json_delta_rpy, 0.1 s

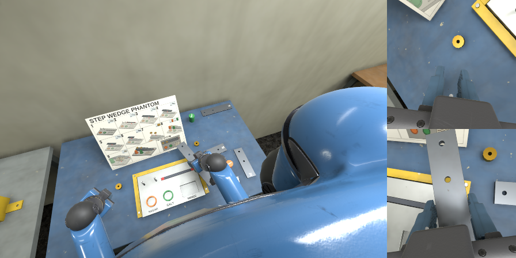R 368 -193 93, 52 9 -85, 17 -99 0, 50. L 399 215 123, 48 1 -88, -80 -42 -44, 24. Base. Head -29 56. Camera 93 -35 832, 49 -27 -83, -48 -88 0

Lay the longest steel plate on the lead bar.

{"right": {"position": {"x": -0.8, "y": 9.7, "z": 0.6}, "rotation": {"roll": -0.1, "pitch": 0.1, "yaw": 4.1}, "grip": 0.42}}
